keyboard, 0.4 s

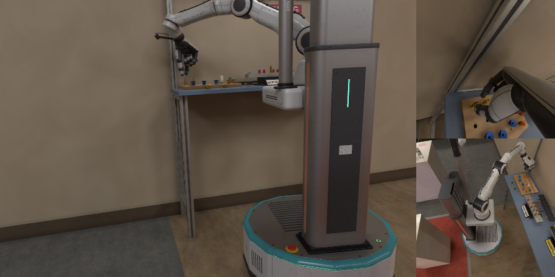R -131 -13 1810, 3 100 3, 44 -4 90, 8, tips 30 43 177, 30 88 178, 8 57 91, -14 53 83, -30 53 78. Base. Camera 934, -1 21 98, 100 5 0

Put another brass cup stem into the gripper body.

> a1 f5
